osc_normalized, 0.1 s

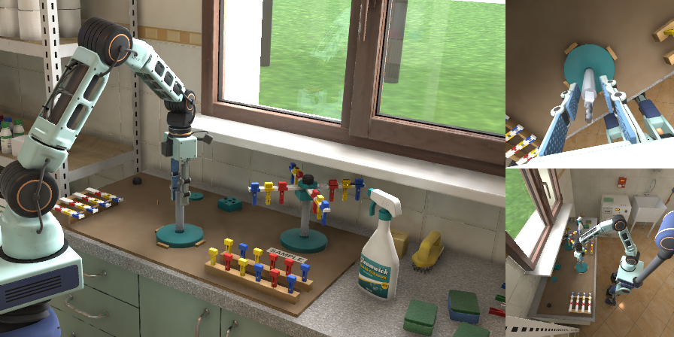R 491 126 1044, 0 0 -100, -7 -100 0, 40. Base. Camera -347 -1251 1695, 59 74 -33, 79 -61 4

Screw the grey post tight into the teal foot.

[0.000, 0.000, 0.000, 0.000, 0.000, 0.000, 0.42, 0.000, 0.000, 0.000]
